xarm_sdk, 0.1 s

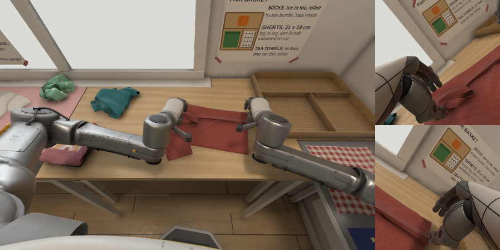R 629 -170 907, 43 0 -90, 90 1 43, 40, tips 14 23 134, 25 79 135, 7 79 135, -11 79 131. L 570 102 914, 42 -4 -91, -90 9 -42, 40, tips 14 -23 134, 24 -79 135, 6 -78 136, -11 -79 131. Base. Head 9 52. Camera 130 11 1424, 61 9 -79, 15 -99 0
right.set_servo_cartesian([628.7, -169.9, 906.9, 154.8, 0.2, 90.7])
right.set_gripper_position(326)
right.move_thumb(14.0, 23.0, 134.0)
right.move_index(24.9, 79.1, 135.1)
right.move_middle(6.6, 78.7, 135.2)
right.move_ring(-11.4, 79.0, 131.0)
left.set_servo_cartesian([569.5, 102.2, 913.7, -155.0, 0.4, -95.7])
left.set_gripper_position(326)
left.move_thumb(14.0, -22.8, 134.1)
left.move_index(24.4, -79.2, 135.2)
left.move_middle(6.3, -78.5, 135.6)
left.move_ring(-11.3, -79.2, 131.4)
base.move(0.0, 0.0, 0.0)
head.move(8.6, 51.6)

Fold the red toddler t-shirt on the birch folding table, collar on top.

right.set_servo_cartesian([610.3, -171.4, 924.4, 159.8, 0.6, 95.8])
right.set_gripper_position(328)
right.move_thumb(13.8, 23.2, 133.7)
right.move_middle(6.8, 78.7, 135.5)
left.set_servo_cartesian([552.0, 107.3, 932.2, -160.4, 0.9, -100.8])
left.set_gripper_position(330)
left.move_thumb(13.9, -22.4, 134.2)
left.move_index(24.4, -79.0, 135.2)
left.move_ring(-10.9, -79.1, 131.7)
